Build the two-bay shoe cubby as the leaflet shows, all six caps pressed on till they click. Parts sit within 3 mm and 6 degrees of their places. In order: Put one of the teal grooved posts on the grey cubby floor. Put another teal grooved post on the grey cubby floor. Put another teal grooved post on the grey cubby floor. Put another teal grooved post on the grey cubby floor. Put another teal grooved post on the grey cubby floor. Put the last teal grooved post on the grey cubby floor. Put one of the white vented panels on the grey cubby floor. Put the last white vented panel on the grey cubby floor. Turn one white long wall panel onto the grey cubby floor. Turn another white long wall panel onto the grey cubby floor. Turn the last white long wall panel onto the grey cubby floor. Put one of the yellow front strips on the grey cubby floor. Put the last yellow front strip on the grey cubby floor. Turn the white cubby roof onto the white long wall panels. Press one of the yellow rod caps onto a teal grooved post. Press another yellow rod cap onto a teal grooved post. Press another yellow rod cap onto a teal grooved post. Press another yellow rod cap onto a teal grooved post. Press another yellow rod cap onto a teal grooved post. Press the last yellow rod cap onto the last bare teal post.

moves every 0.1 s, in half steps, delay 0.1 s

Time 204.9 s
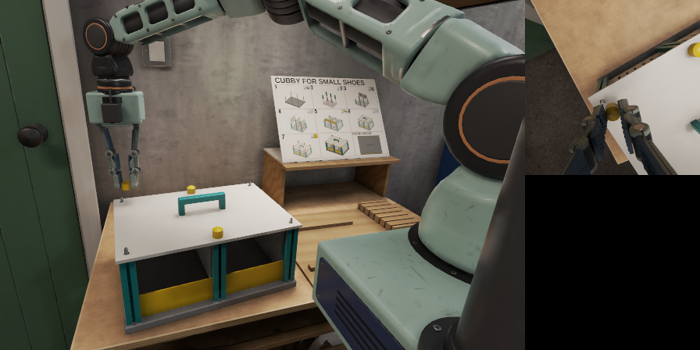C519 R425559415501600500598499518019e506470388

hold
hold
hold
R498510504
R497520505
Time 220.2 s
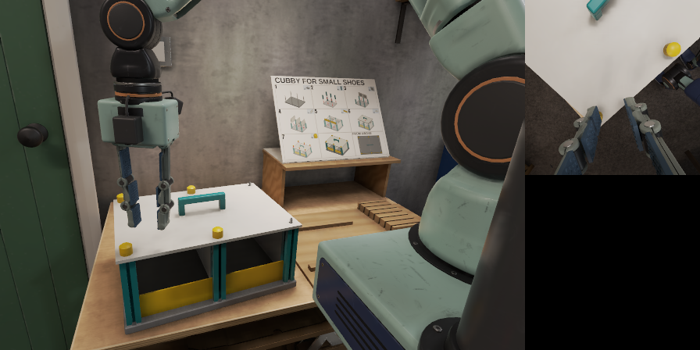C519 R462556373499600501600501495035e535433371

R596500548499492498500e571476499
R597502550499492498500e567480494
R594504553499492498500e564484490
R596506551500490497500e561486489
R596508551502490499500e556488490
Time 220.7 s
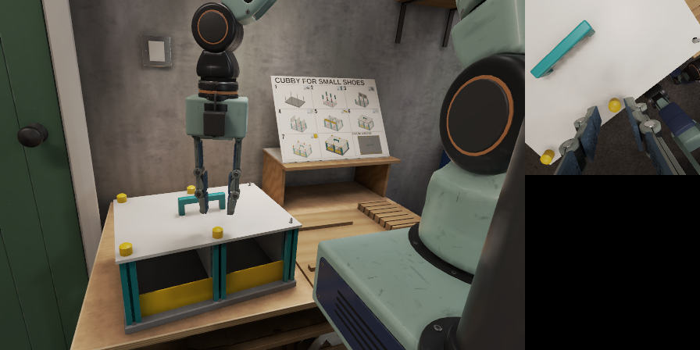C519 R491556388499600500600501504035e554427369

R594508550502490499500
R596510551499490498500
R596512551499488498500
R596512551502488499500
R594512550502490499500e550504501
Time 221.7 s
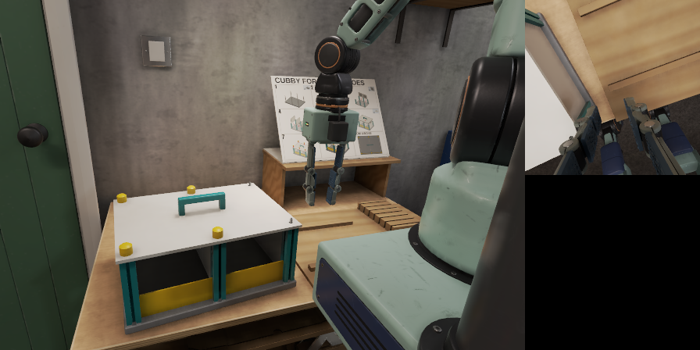C519 R541563413499600500597501524035e583430370

R594520550502490499500e553524511
R596522551500490497500
R594522550500490497500
R594524550502490499500
R594526550502490499500e556538512
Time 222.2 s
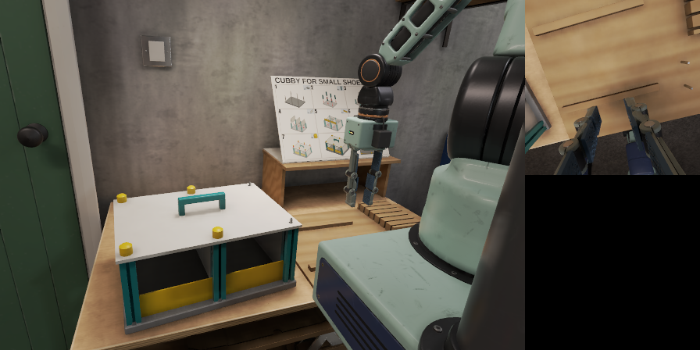C519 R566569427500600500594500534035e598438373

R594528550502490499500e555544514
R592530549502490499500e550544514
R592530549502490499500e548546515
R589532549502492499500e545550515
R592536549502492499500
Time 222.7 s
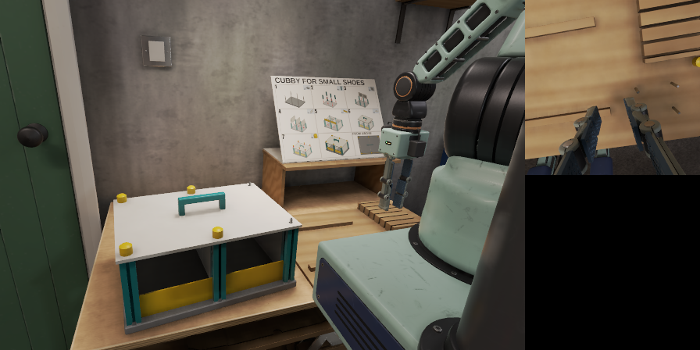C519 R592577440500600500590500543035e613452378

R590540548502492499500
R589540546502494499500
R585542544502494499500
R581546545502494499500e531568519
R569544537502496499500e524562517
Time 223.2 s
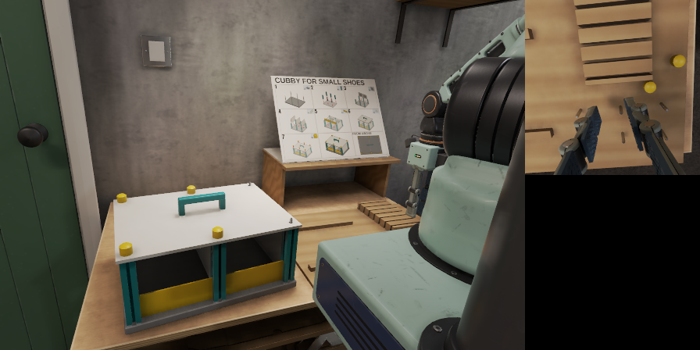C519 R617588453500600499587501549035e623470383

R551536528503498497500e513546513
R531522519503498497500
R512508508
hold
hold
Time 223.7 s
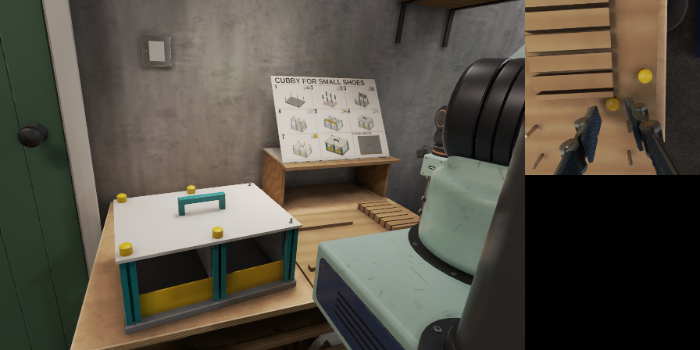C519 R627595458500600500586500551035e625477385

hold
hold
R498500501
R498500504
hold
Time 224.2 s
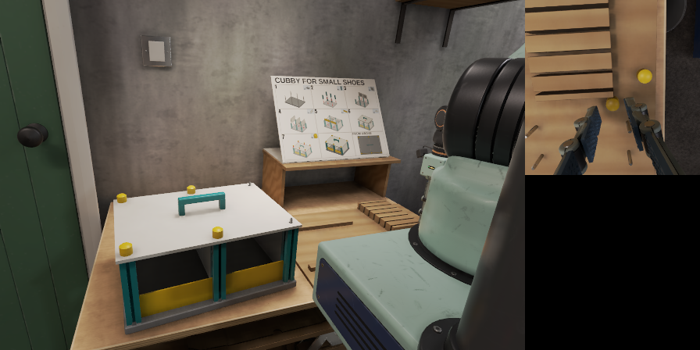C519 R626595458501600500586499551035e625477385

hold
hold
R500514497
R500530497
R502538499
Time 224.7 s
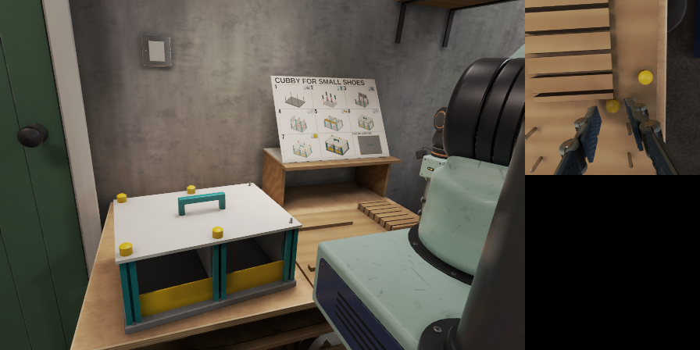C519 R626598458500600500586499551035e625479386

R502534499
R502520499
hold
hold
R500500500500500500464
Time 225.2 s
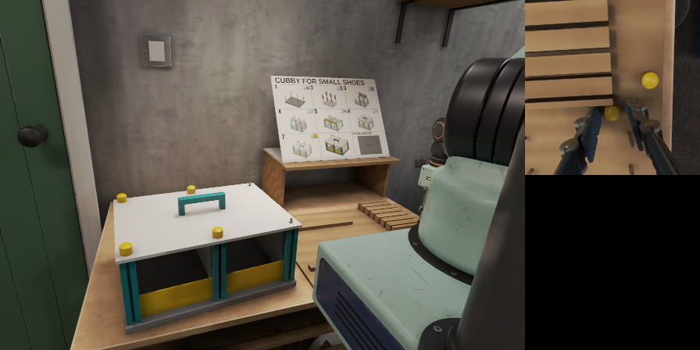C519 R627603458500600500586499551035e625481387

hold
hold
hold
hold
hold
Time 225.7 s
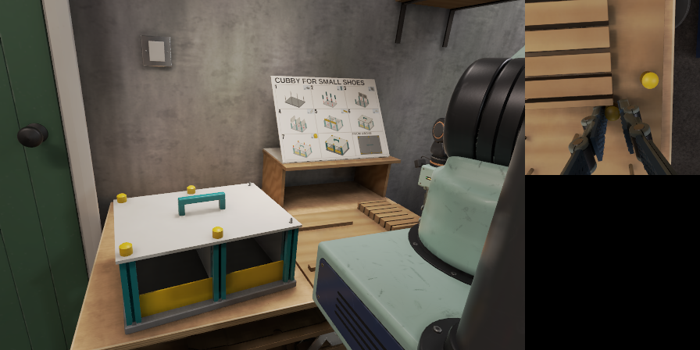C519 R627603458500600500586500551019e625481387

R500496500
R498474501
R496450498
R476438486e495450481
R455436472e491440476
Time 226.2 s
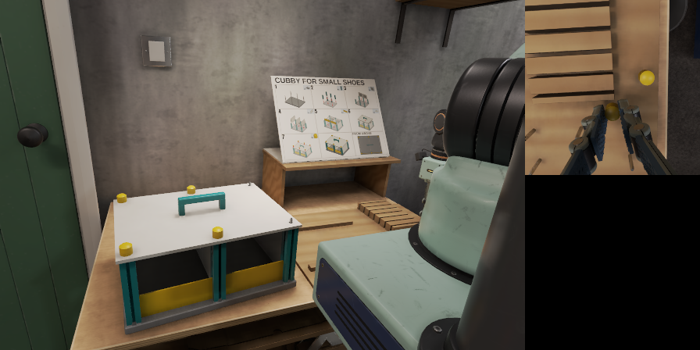C519 R624594457501600501586499550018e624474384

R433444462e481434477
R419456455e474434480
R413464452e471440483
R411468451e467444485
R410470449e465448485
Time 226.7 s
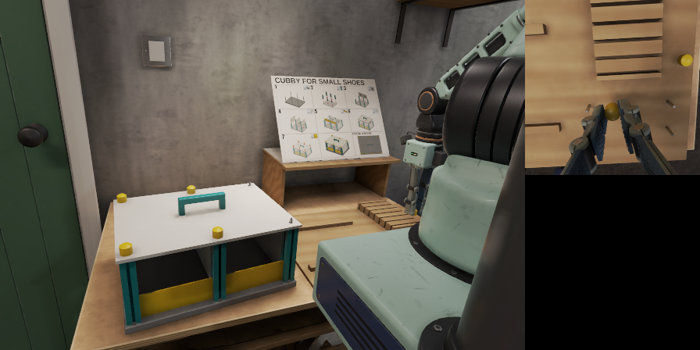C519 R603582445501600501586499550018e617456378

R413470450e463452486
R410470449e460452486
R410472449e459456487
R411474451e457460488
R410472449e454462488
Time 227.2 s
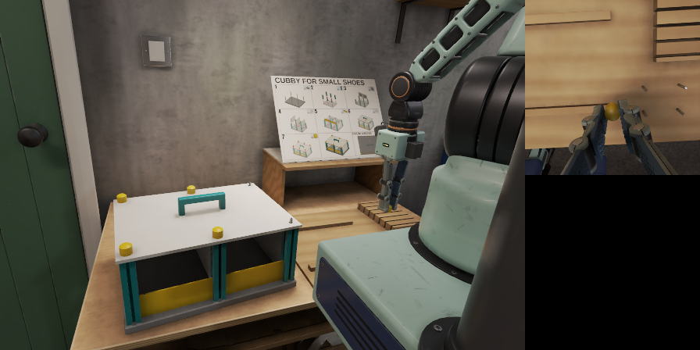C519 R578574431501600501586499550018e605443374

R410472449e453464487
R410474449e453466487
R411476451e453470487
R410476449e452472488
R409476448e452474488
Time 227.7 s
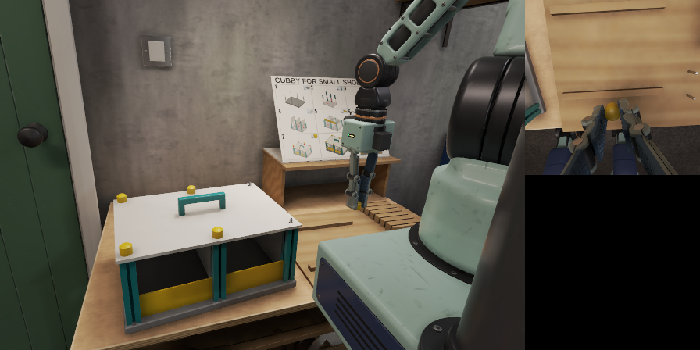C519 R554567417501600501586499550018e591433370

R410476449e453476487
R410476449e452480488
R410478449e456484490
R411482451
R418484453
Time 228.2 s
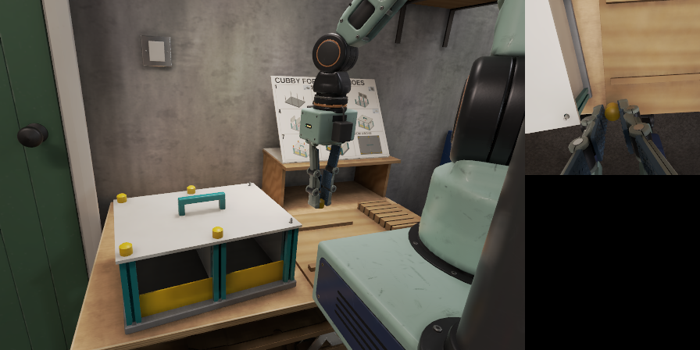C519 R529561404501600501586499550018e577427367

R434490463
R453496474
R477500488
hold
hold
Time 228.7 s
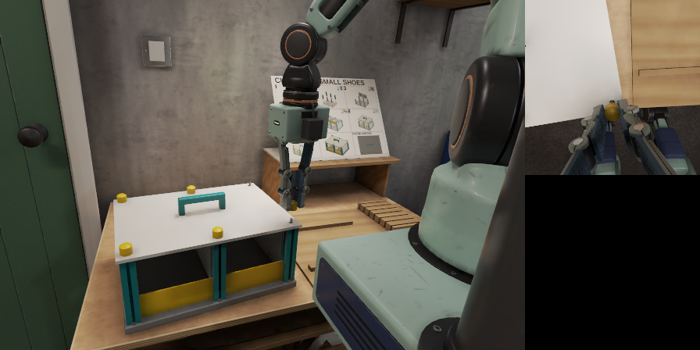C519 R518559398500600501586500550018e571426367

hold
hold
hold
R500510500
R499522498
R497524497
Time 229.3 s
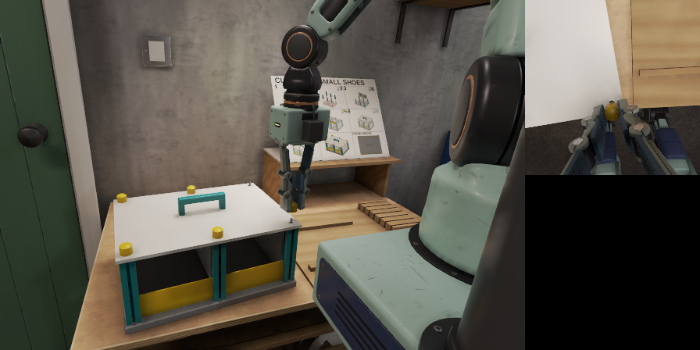C519 R518562397500600500586500550018e570427369

R499522498
R500520500
R500520500
R500520500500500500500
R500520500e496512521
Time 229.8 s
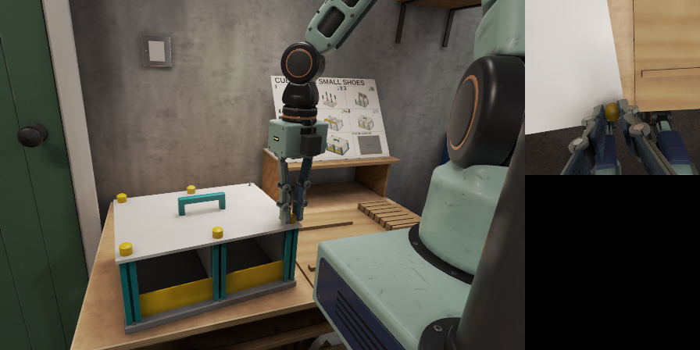C519 R518567397500600500586500550018e568429373

R500518500
R500516500
R500504500
R500492500
R500490500
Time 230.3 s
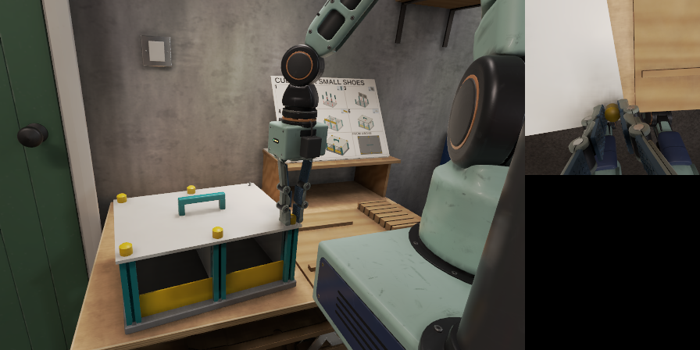C519 R518567397500600500587500550018e569430373

hold
hold
R500490500500500500517
hold
hold
hold
